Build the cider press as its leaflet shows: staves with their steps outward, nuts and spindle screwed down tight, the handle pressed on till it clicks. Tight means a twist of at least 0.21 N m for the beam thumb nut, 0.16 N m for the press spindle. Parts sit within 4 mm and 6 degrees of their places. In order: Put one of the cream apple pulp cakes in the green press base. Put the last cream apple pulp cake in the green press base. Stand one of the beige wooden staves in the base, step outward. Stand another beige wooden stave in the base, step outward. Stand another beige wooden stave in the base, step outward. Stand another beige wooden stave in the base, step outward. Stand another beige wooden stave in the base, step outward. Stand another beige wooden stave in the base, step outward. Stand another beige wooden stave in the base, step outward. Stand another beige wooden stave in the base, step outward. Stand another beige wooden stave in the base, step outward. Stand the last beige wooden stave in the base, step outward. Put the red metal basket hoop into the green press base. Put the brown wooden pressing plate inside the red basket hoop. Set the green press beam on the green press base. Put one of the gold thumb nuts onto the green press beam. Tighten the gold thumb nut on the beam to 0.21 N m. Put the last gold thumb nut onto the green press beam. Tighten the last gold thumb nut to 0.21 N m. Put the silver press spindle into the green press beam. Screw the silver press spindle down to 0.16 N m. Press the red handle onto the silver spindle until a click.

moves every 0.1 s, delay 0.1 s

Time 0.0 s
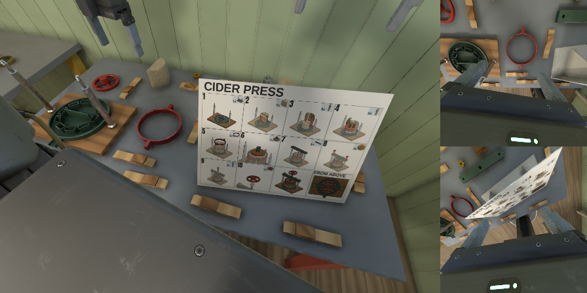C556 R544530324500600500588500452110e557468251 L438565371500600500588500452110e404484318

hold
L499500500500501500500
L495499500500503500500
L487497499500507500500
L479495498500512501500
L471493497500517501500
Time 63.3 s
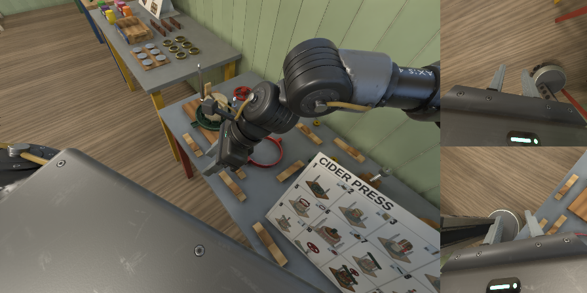C556 R494605306446584497505506600046e592541294 L316597317499600508600500507034e359513267

R527531478514465494500e506498498
R528531478514465494500e503497498
R527530479513464494500e503500500
R527531479513464494500e500501500
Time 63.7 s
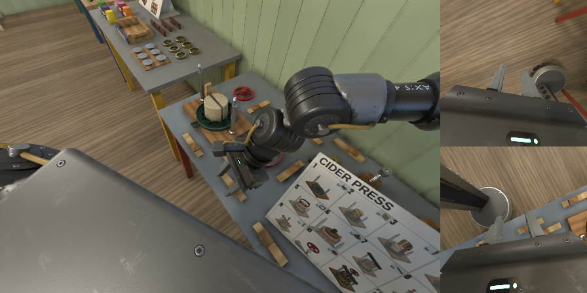C556 R506619297459590490453488588046e594541293 L316597317499600508600500507034e359513267

R527529480513464495500
R528530479512464495500
R528528480512464495500
R528529480512463494500
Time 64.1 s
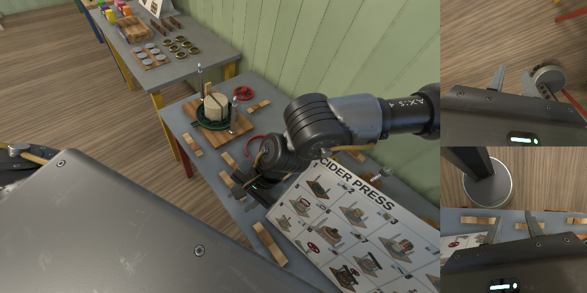C556 R515629290469594489421481559046e594542293 L316597317499600508600500507034e360513267

R528528480511463494500
R527527480510463494500
R528527480510463493500
R528527481510464493500e490511504
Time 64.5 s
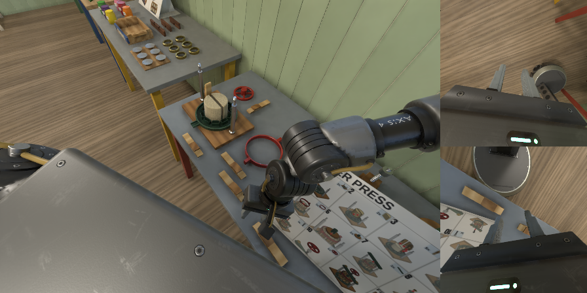C556 R526640282481598490402482512046e593545294 L316597317499600508600500507034e359513267

R528527481509464493500e487513505
R529526481508464492500e486514505 Le500499499
R527524482507465491500
R518516488505476494500
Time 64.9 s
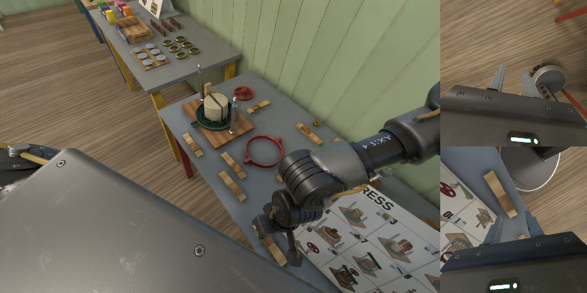C556 R536650275494600496407493464046e590550295 L316597317499600508600500507034e359513267

hold
hold
hold
R502517499500502499500
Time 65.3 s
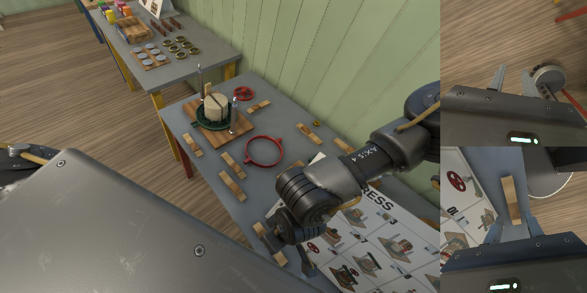C556 R540654272500600500417500445046e587553296 L316597317499600508600500507034e359513267

R503532498e507538496
R503539498500502500500e511549491
R502534499500501500500e512544490
R501527500500501500500e507531492
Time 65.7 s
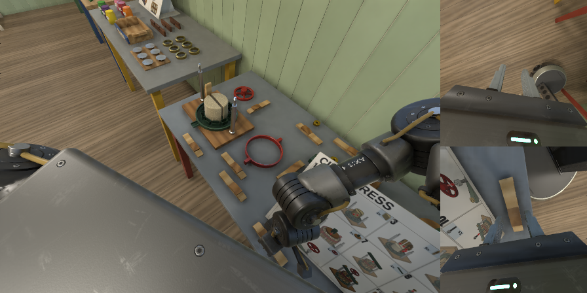C556 R541665271500600500415500447046e590568294 L316597317499600508600500507034e359513267

R500520500e503520495
R499511500
hold
hold
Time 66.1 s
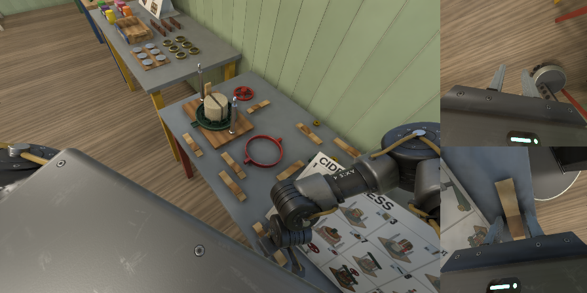C556 R541672271500600500415500447046e591573292 L316597317499600508600500507034e359513267

hold
R500500500500500500460
R500500500500500500460
R500500500500500500460
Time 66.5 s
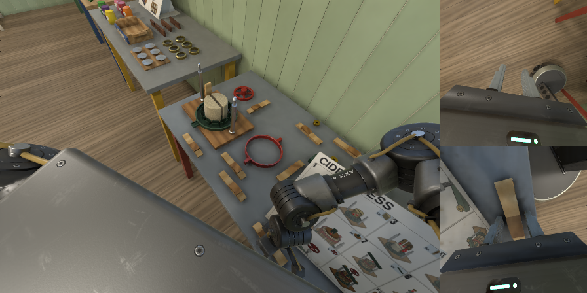C556 R541672271500600500415500447038e591573292 L316597317499600508600500507034e359513267

R500500499500500500462
hold
hold
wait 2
R499483503501500501500 L524504507500504496500
